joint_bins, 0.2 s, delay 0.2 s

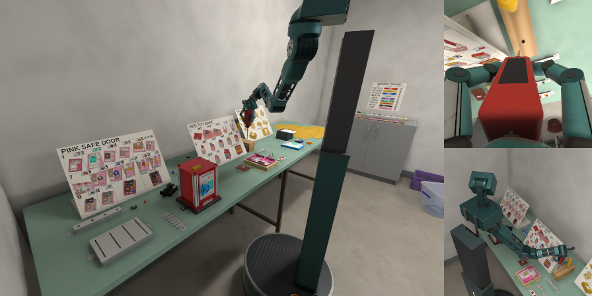R joints 54 32 81 43 -98 111, 432 -350 232, 7 -1 -100, -90 -44 -6, 36, tips 0 -32 151, 24 14 150, -17 10 148. Torso joints 826. Base. Camera -67 1010 559, 44 -83 -35, -88 -47 1

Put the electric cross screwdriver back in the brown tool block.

129 130 122 128 131 125 36 128 128 128 128 128 128 128 128 128 128 128 128 128
